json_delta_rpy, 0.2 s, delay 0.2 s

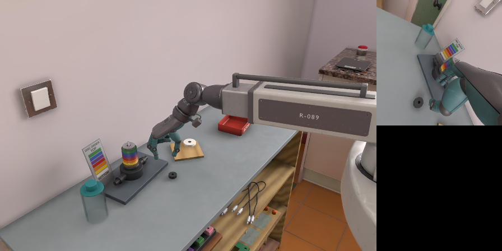R 666 -75 956, -1 -1 -100, 90 43 -1, 44, tips 15 18 122, 23 77 123, 6 77 123, -9 31 78, -19 32 70. Base. Camera 328 713 1535, 27 -83 -48, -95 -31 -1

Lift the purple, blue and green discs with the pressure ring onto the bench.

{"arm": {"position": {"x": 21.7, "y": 6.2, "z": 39.1}, "rotation": {"roll": 0.0, "pitch": 0.1, "yaw": -5.3}, "grip": 0.52, "thumb": {"thumb_x": -0.1, "thumb_y": -0.2, "thumb_z": -0.2}, "index": {"index_x": 0.0, "index_y": 0.9, "index_z": 0.1}, "middle": {"middle_x": 0.0, "middle_y": 1.1, "middle_z": 0.0}}}
